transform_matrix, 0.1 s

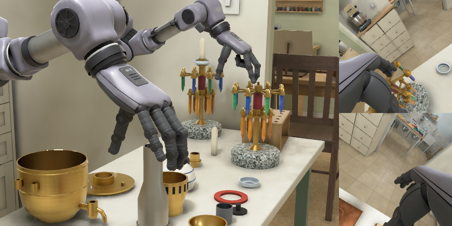R 600 -440 270, 0 0 -100, 100 0 0, 96, tips 15 -12 123, 26 105 124, 5 106 125, -16 106 122, -40 102 103. L 442 362 267, 0 0 -100, -100 -3 0, 96, tips 15 11 123, 26 -105 125, 5 -100 126, -11 -40 66, -27 -37 59. Base. Camera 989 -1107 506, -45 86 -22, 88 47 1
right matrix: 0.000 1.000 0.000 0.600 1.000 0.000 -0.001 -0.440 -0.001 0.000 -1.000 0.270; gripper: 0.096; thumb: 0.015 -0.012 0.123; index: 0.026 0.105 0.124; middle: 0.005 0.106 0.125; ring: -0.016 0.106 0.122; little: -0.040 0.102 0.103
left matrix: 0.032 -0.999 -0.001 0.442 -0.999 -0.032 -0.001 0.362 0.001 0.001 -1.000 0.267; gripper: 0.096; thumb: 0.015 0.011 0.123; index: 0.026 -0.105 0.125; middle: 0.005 -0.100 0.126; ring: -0.011 -0.040 0.066; little: -0.027 -0.037 0.059
base: 0.000 0.000 0.000

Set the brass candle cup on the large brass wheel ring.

left thumb: 0.015 0.013 0.123; middle: 0.005 -0.106 0.125; ring: -0.012 -0.041 0.065
